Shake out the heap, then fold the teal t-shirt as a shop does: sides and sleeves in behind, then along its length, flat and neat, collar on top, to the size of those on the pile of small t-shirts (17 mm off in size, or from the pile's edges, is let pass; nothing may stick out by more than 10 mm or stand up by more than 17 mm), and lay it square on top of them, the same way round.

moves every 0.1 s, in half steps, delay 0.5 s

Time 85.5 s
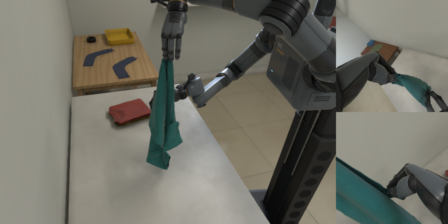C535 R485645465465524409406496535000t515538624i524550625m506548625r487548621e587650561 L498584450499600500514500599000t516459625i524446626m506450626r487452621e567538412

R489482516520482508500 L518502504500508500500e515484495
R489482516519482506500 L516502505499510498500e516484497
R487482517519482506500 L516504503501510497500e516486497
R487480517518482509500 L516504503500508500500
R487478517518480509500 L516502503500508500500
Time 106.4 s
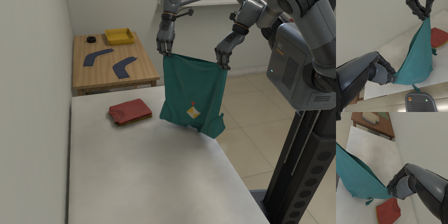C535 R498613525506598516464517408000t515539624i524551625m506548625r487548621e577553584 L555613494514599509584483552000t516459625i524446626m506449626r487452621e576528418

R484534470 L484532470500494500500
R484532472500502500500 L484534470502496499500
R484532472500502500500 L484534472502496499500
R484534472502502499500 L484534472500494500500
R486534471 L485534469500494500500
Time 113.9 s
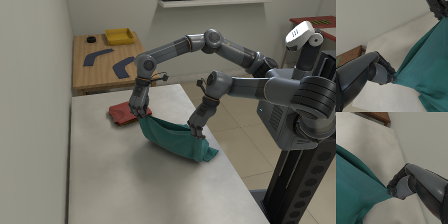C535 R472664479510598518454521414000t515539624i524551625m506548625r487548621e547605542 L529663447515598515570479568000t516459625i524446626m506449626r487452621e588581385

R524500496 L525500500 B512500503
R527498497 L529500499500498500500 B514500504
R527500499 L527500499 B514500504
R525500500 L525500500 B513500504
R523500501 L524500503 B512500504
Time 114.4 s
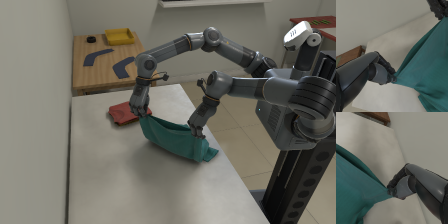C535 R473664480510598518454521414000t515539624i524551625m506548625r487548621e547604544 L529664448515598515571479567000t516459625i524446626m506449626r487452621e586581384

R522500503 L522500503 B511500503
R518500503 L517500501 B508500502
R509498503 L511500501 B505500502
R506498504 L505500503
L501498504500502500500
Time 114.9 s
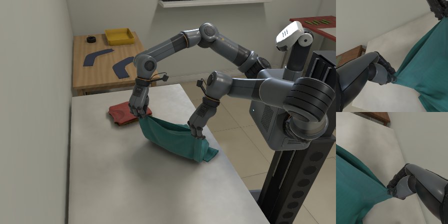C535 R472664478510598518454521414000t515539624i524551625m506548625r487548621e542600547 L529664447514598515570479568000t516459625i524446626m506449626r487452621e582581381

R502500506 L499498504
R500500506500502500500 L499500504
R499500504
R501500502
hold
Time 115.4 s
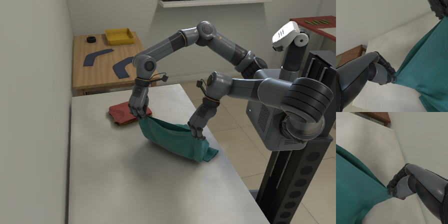C535 R472664478510598519455521413000t515539624i524551625m506548625r487548621e540598549 L529664446515598515570479569000t516459625i524446626m506449626r487452621e581581380

hold
R499500498
R499500498
R500500500
hold
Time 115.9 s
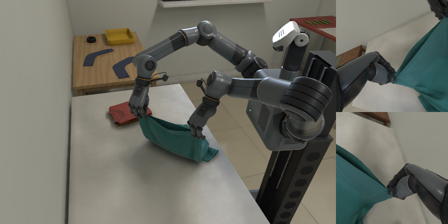C535 R472664479510598518454521414000t515539624i524551625m506548625r487548621e540598550 L529664447515598515570479568000t516459625i524446626m506449626r487452621e580580381

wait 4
R499504496 L499504496
R496510493 L495510491
R493518485498500501500 L493518485498498501500
R489524480 L489526480e498500501
R486528477499502503500 L487530479499498503500e511476522
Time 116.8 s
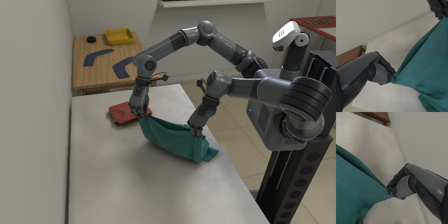C535 R472664479510598518454521414000t515539624i524551625m506548625r487548621e540598550 L529664447515598515570479568000t516459625i524446626m506449626r487452621e580580381

R485532475497502503500 L486532477499498503500e520458542
R485534475496502501500 L487532473497496503500e516462543
R487534475496502501500 L486532471e507476534
R485534473 L484534472499498503500e496494518
R485534473499502503500 L485534473497498503500e484512497
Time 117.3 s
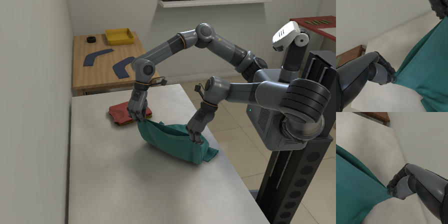C535 R470668476510598518453520414000t515539624i524551625m506548625r487548621e538600547 L527669444514598514570480569000t516459625i524446626m506449626r487452621e579581380

R484534472497502503500 L487532473497496503500e476526478
R487534473 L487532473e475534470
R485532473496500501500 L485534473498498501500e475536470
R485532473497502503500 L485534473497498503500e477538470
R487532473497502503500 L485534473497498503500e480540471
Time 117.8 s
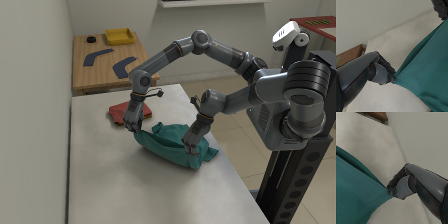C535 R466678468509598515452517414000t515539624i524551625m506548625r487548621e534606541 L523678436512599512569483571000t516459625i524446626m506449626r487452621e582574389

R487534475 L487534473499496503500e482540472
R485534475496500501500 L487534475499496503500e482540472
R485534473497502503500 L485534475497498503500e483542474
R487534473497502503500 L485534473497498503500e485542475
R487534473497500503500 L487534473497496503500e488542477
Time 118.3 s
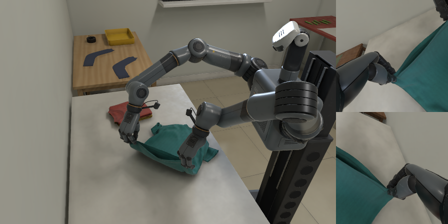C535 R462687461507599512450514415000t515539624i524551625m506548625r487548621e530613535 L519687429510599510567486573000t516459625i524446626m506449626r487452621e575583382

R487534473497500503500 L487532473e491542478
R487532473496502501500 L485532473497498503500e492542477
R485530473496502501500 L485532473497498503500e493542479
R484532472497500503500 L485532473497496503500e494542481
R484532470497500503500 L484532472e496540482
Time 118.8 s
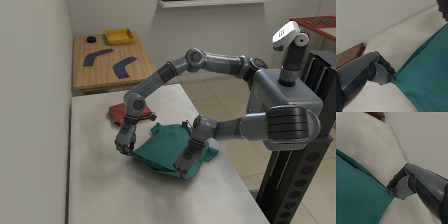C535 R458697453506599509449511415000t515539624i524551625m506548625r487548621e528622528 L515697421507599508565489575000t516459625i524446626m506449626r487452621e571594374

R484530472495500504500 L484530472497498503500e500538481
R487524473 L485526473497498503500e501536483
R485520475497500503500 L486520477497498503500
R487518481 L492516482499498503500
R494512487 L494510487499498503500
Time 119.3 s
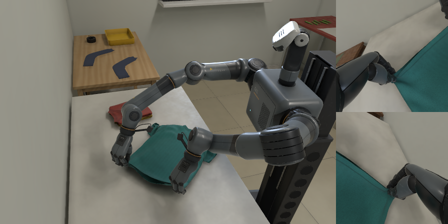C535 R453706445504600506448508415000t515539624i524551625m506548625r487548621e528634519 L510706414505600505563493577000t516459625i524446626m506449626r487452621e568606368

R497502492499500503500
L499500498
L500500500
R500500500
hold
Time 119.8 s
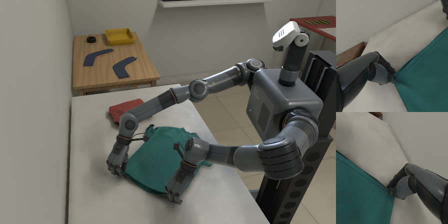C535 R450712439503600504448504414000t515539624i524551625m506548625r487548621e532650505 L507712407503600503562496578000t516459625i524446626m506449626r487452621e568613365

hold
hold
hold
hold
Ri499487495m500494497 Lm500509495
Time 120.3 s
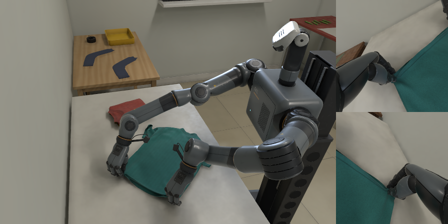C535 R449713439502600503448503414000t515539624i524551625m506548625r487548621e534653503 L506712407502600503562497578000t516459625i524446626m506449626r487452621e568614365

Rt503512495i500495498m500502499r499506501 Lt502487494i499506497m500501497r499493501
Rt502494499i501511500m500517501r499514501 Lt501507499i501491500m500487500r499484501
Rt502481500i502521501m500521501r498523501 Lt501521499i502482500m500475501r498476500
Rt502478500i502523499m500524500r498523500 Lt501524499i502480499m500479499r498483500
Ri502517499m500514499r499513499 Lt500518500r499491499
Rt500494500i501507499r499506498 Lt500507500m500497498r499494499
Rm500501500r500501499 Li500498500
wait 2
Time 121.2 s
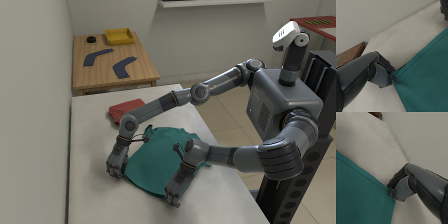C535 R449713438502600503448503414002t516537623i524555626m506557625r487557622e534653503 L506712406502600503562497578002t517461624i524442625m506442626r486442622e568614365

Li500501500
hold
hold
hold
hold
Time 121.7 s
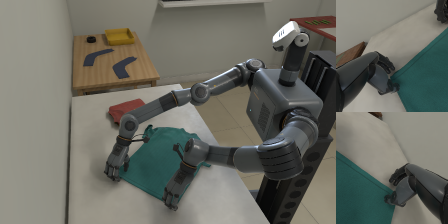C535 R449713438502600503448503414040t517519624i526575625m506575625r485575621e534653503 L506712406502600503562497579040t517482624i526425625m506425624r485425621e568614365

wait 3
L501500502e504512492
Le509534482
Le513546477
Le515550476
Le516550478
Le516550480
Le514548485
Le515548487
Le513552487
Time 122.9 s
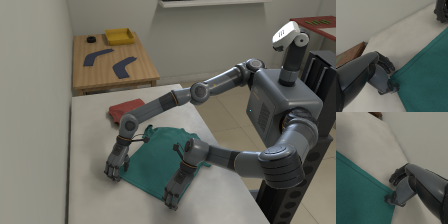C535 R449713438502600503448503414040t517519624i526575625m506575625r485575621e533652503 L506713407502600503562497579040t517482624i526425625m506425624r485425621e570620362

Le518552490
Le516552492
L500500500e514554497
Le516558499
Le517558501
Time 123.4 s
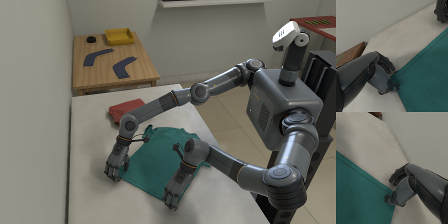C535 R449713438502600503448503414040t517519624i526575625m506575625r485575621e534652503 L506712407502600503562497578040t517482624i526425625m506425624r485425621e574633357

R501500502e494494508 Le518556504
R499496509497504499500 L500490500498502501500
R503480508494504502500 L500478500497506503500
R506456506490504508500 L501462504494510506500
R512442511488506508500 L503452503492512507500
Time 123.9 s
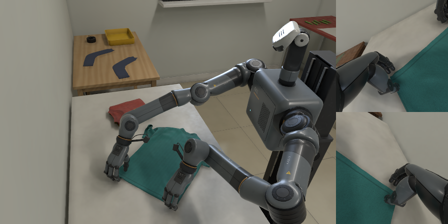C535 R449713439501600503448503415040t517519624i526575625m506575625r485575621e534653503 L506712407502600503562496578040t517482624i526425625m506425624r485425621e578648355

R514442516484510509500 L503450501491514509500
R515450520484510509500 L503454501491516509500
R514464523489508506500 L503468501494516506500
R513474525494508502500 L501478497497518503500
R511478528498508501500 L503486495499518503500
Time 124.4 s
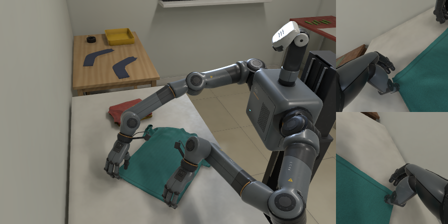C535 R450708439499600499446499416040t517519624i526575625m506575625r485575621e529642514 L506708407500600500565500576040t517482624i526425625m506425624r485425621e581654355

R509478533500508500500 L504486494499518503500
R508480537500508500500 L506486492499518503500
R507480540500508500500 L506486492501518502500
R507480546499508498500 L506488487501518502500
R506482549499508498500 L508488485499518503500
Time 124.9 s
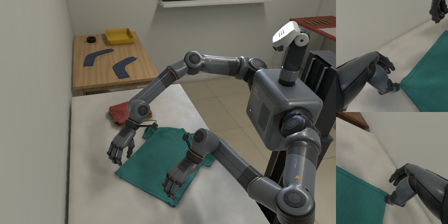C535 R453695445491599488439485422040t517519624i526575625m506575625r485575621e528626531 L506697406493600494576509564040t517482624i526425625m506425624r485425621e584648353

R502482552500508500500 L509490484499518503500
R502484556500508500500 L509492484500518500500e544480492
R503486560500508500500 L510490480501518502500e552506493
R502486565500508500500 L511492477499518503500e555520494
R501486567500508500500 L512492473499518503500e558510496
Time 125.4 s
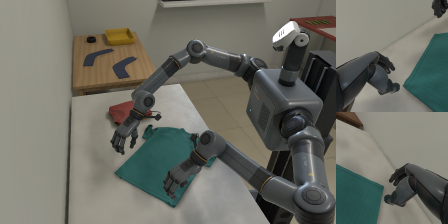C535 R455690455490599488433485427040t517519624i526575625m506575625r485575621e531616540 L508694404490599495586511550040t517482624i526425625m506425624r485425621e593641349

R502490569500508500500 L512494473499518503500e554488499
R500490570500508500500 L512494473499516503500e549454503
R500492570500506500500 L513494477499516503500e542458507
R499494574500506500500 L513498477498516501500
R497494581500508500500 L515498470501518502500
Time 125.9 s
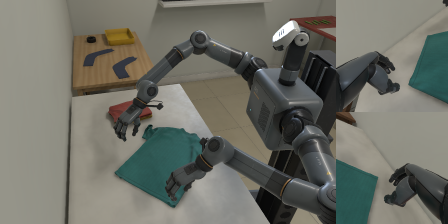C535 R456685471488599489428484433040t517519624i526575625m506575625r485575621e535609551 L510691399487599496593513534040t517482624i526425625m506425624r485425621e606638347

R497494587500508500500 L518496465501518502500
R500496589500508500500 L519496462499516503500
R497498587500508500500 L516498465499516503500
R497498581500506500500 L513498470498514501500
R498500564500506500500 L511500475498510501500
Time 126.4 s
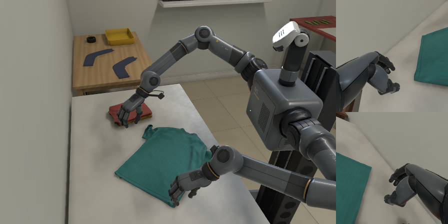C535 R456683491487599489423483438040t517519624i526575625m506575625r485575621e542608564 L514690392485599497597515518040t517482624i526425625m506425624r485425621e620632347

R498500545 L509500482498508501500
R497500524 L504500488e513496502
R499500509 L501500496500502500500
hold
hold
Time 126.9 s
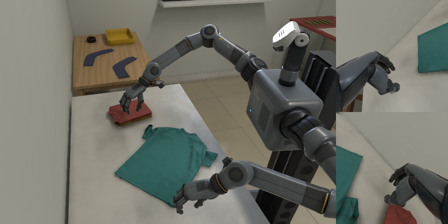C535 R455682515486598490419483444040t517519624i526575625m506575625r485575621e552611577 L518689383483599500599517502040t517482624i526425625m506425624r485425621e634644349

hold
B499500494
B496500479
R501498502 L501500502 B492500460
R502498506 L501498504 B490501444
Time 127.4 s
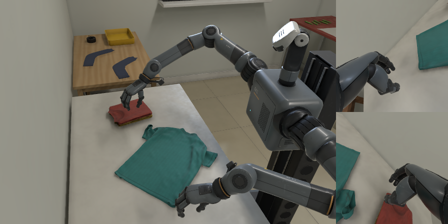C535 R455682522486598490418483445040t517519624i526575625m506575625r485575621e554612580 L519689380483599500598517498040t517482624i526425625m506425624r485425621e637645350

R504498507498502501500 L502496506 B489501437
L499498504 B488501437
B489501445
B492500457
L501500496 B495500474
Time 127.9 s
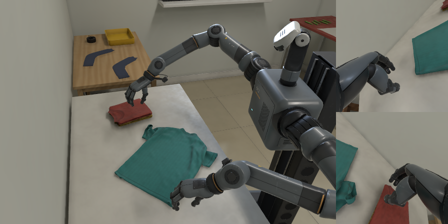C535 R461682535485599492414483452040t517519624i526575625m506575625r485575621e561612584 L514689389483599502598517490040t517482624i526425625m506425624r485425621e632645350

R497502497 L499502496
R496502495 L499502496
hold
hold
R501498502
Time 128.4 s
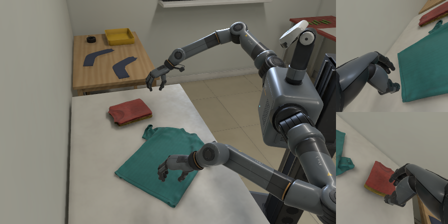C535 R483681568483598494406482471040t517519624i526575625m506575625r485575621e593612596 L504689415484599505594517470040t517482624i526425625m506425624r485425621e609644352

hold
hold
hold
hold
R496496493499500503500
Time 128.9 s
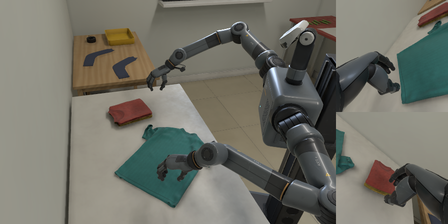C535 R483682568483598495406483471040t517519624i526575625m506575625r485575621e594612596 L504689415484599505594517470040t517482624i526425625m506425624r485425621e608645352

R482490478499498509500
R466482461497496516500
R454474444495494523500
R445464430493496530500e471512489
R439456419492498534500e465512484
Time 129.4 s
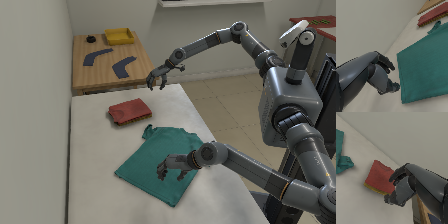C535 R483682568483598495406483471040t517519624i526575625m506575625r485575621e594612596 L504689415484599505594517470040t517482624i526425625m506425624r485425621e609645352

R435450412492502539500
R436452414490508539500e458534482 L501500497
R439454419489516535500e455540479
R449460430489524529500e457548478 L500500500
R461474446490532520500e458552476
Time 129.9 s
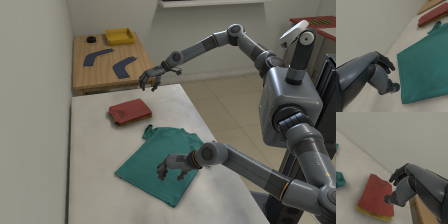C535 R472675556467594490411465470040t517519624i526575625m506575625r485575621e589615594 L504689415484599505594517470040t517482624i526425625m506425624r485425621e608645352

R471488463486540509500e459554472 L501500502
R482506477482546496500e463552470
R496528487480548484500e465552470
R511546488480546473500e470554466
R529562486484542463500e474550466
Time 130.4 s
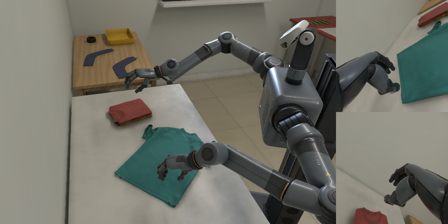C535 R453661532436576489425435486040t517519624i526575625m506575625r485575621e577623588 L504689415484599505594517470040t517482624i526425625m506425624r485425621e609645352

R544570481487534456500e476544466
R553570476491526453500e480544466
R560566472492520452500e483538468 L499500498
R562556471496514455500e486532471
R557544475497508461500e491524478
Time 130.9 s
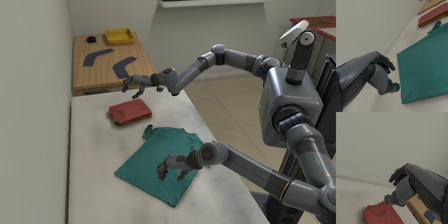C535 R452668527445584501420448530040t517519624i526575625m506575625r485575621e568637580 L504689415484599505594517470040t517482624i526425625m506425624r485425621e609645352

R548532480498504469500e494522483
R534520487499502477500
R518510492500502487500
hold
R502500499499500498500
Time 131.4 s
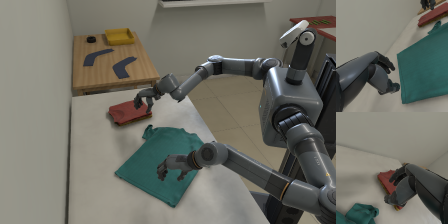C535 R468686520485599501414487549040t517519624i526575625m506575625r485575621e563649572 L504689415484599505594517470040t517482624i526425625m506425624r485425621e609645352

R500500500
hold
hold
hold
Le499514503
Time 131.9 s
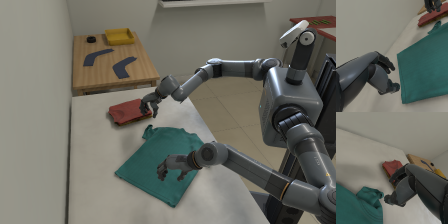C535 R475690518500600500414500551040t517519624i526575625m506575625r485575621e562652569 L504689415484599505594517470040t517482624i526425625m506425624r485425621e609645352

Le503526501
Le501536504
L496500501e497530503
L485498505e482506502
L472500509499502498500e464484499
R501500502 L456502515499504496500e444478502
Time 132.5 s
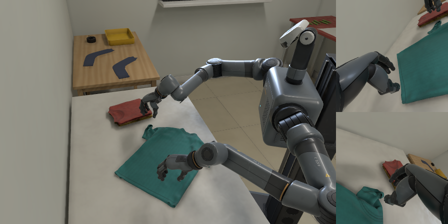C535 R475690518500600500414500551040t517519624i526575625m506575625r485575621e562651569 L504689415484599505594517470040t517482624i526425625m506425624r485425621e609646352

L445504518499504496500e432476506
L435504521499506498500e423466511
L434504522499506498500
L433504520499504498500
R499500498 L434508524499504496500
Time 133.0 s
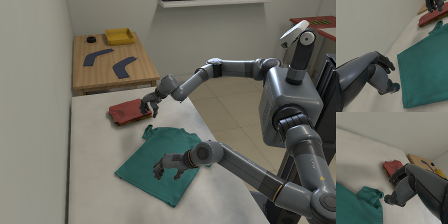C535 R475690518500600500414500551040t517519624i526575625m506575625r485575621e562651569 L500689416485599505594516469040t517482624i526425625m506425624r485425621e604649353

R499500498 L436510530499506496500
L439512531499506498500
L442512534499506498500
R501500502 L442512536499506496500
R501500502 L445514537499506496500
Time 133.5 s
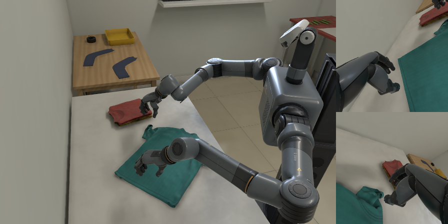C535 R475690518500600500414500551040t517519624i526575625m506575625r485575621e562651569 L482691422489599504593512464040t517482624i526425625m506425624r485425621e584644356

L445518537497506497500
L447522539497506497500
L448524540497508497500
L450528540497508497500
L454530539499506496500
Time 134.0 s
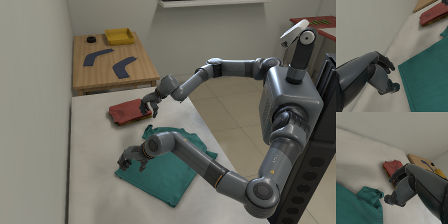C535 R475690518500600500414500551040t517519624i526575625m506575625r485575621e562651569 L465694431493600504591508459040t517482624i526425625m506425624r485425621e566656366

L459528535499504496500
L468522530497504499500
L478516522498504501500
L486510515500502500500
hold
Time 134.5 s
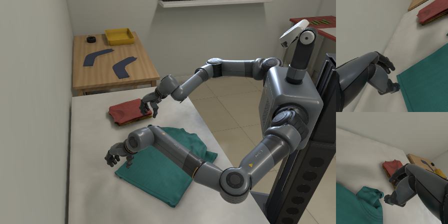C535 R475690518500600500414500551040t517519624i526575625m506575625r485575621e562651569 L451701441498600501588502452040t517482624i526425625m506425624r485425621e551661382

L500500500
hold
hold
R500504500 L500502500t500496500i500503500m500504500r500504500
R500510500 L502504499t500494499m500501500
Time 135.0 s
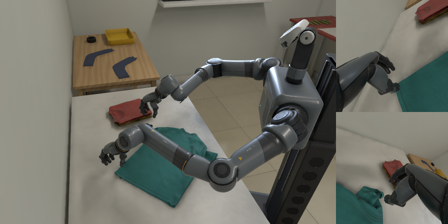C535 R475690518500600500414500551040t517519624i526575625m506575625r485575621e562651569 L444706448500600500586500449040t517482624i526425625m506425624r485425621e544662393

R502518499 L506506498t500498500m500501500r500502500
R502524499 L508508497t500496499i500503499m500501500r500501500
R500530500 L508510499t500490499i500506499m500503500
R500532500 L508512497t500499500i500501500m500500501
R502534499 L508514497t500503501i500498501m500501501
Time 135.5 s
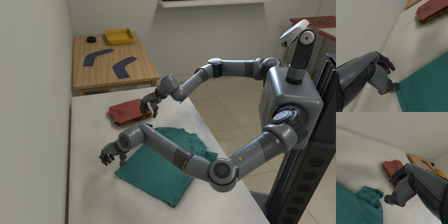C535 R475691518500600500414500551040t517519624i526575625m506575625r485575621e562651569 L444707448500600500586500450037t517480624i526427625m506427624r485427621e544663393

R502534499 L508512497
R500534500 L510512499
R500534500 L509512497
R502530499 L508510497
R501526497 L507508496
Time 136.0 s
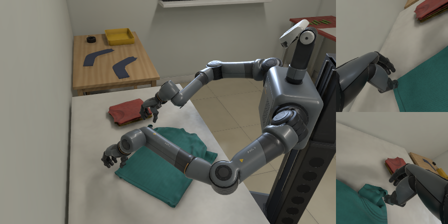C535 R475699518500600500414500551040t517519624i526575625m506575625r485575621e563655569 L446710447500600500586500450027t517473623i526431624m506428625r485429621e545664392

R501520497 L505508496
R500512500 L504506499
R501506502501500502500
L502500499
hold
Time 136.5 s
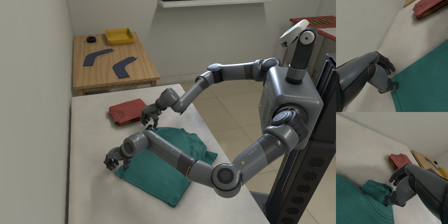C535 R475708518500600500414500551040t517519624i526575625m506575625r485575621e564659568 L448713446500600500586500450032t517477624i526429625m506429625r485429621e547666390

hold
Rt500504500i500497500m500497500r500497500
Rt500506500i500495500m500495500r500495500
Rm500495500r500495500
Rt500505500i500495500m500495500r500495500
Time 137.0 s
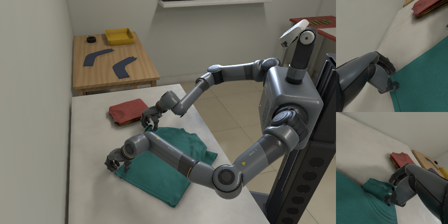C535 R476710518500600500414499551040t517519624i526575625m506575625r485575621e564660568 L449714446500600500586500450032t517477624i526429625m506429625r485429621e548666389

Rt500504500i500495500m500495500r500495500
Rt499504500i500495500m500495500r500495500
Rt499504500i500495500m500495500r500495500
Rt500504500i500495500m500495500r500495500
Rt500505500i500495500m500494500r500495500
Rt500505500i500495500m500494500r500495500
